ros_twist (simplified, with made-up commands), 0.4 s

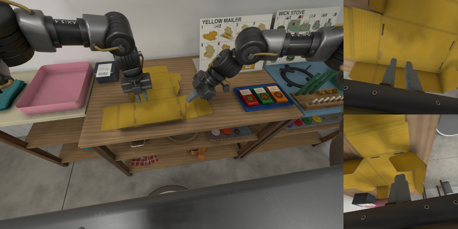R 507 -145 117, 6 53 -85, -99 -4 -10, 0. L 541 58 112, 0 -7 -100, 3 -100 7, 19. Base. Head -8 55. Camera 121 -13 573, 57 -8 -82, -14 -99 0

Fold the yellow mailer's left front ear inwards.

right_twist: {linear: {x: 0.074, y: 0.195, z: 0.009}, angular: {x: -0.51, y: -0.08, z: -0.06}}
right_gripper: {position: 0.000}
left_twist: {linear: {x: -0.210, y: 0.142, z: -0.027}, angular: {x: -0.44, y: 0.06, z: -0.02}}
left_gripper: {position: 0.019}
cmd_vel: {linear: {x: 0.000, y: 0.000}, angular: {z: 0.000}}
head: {pan: 0.00, tilt: 0.00}
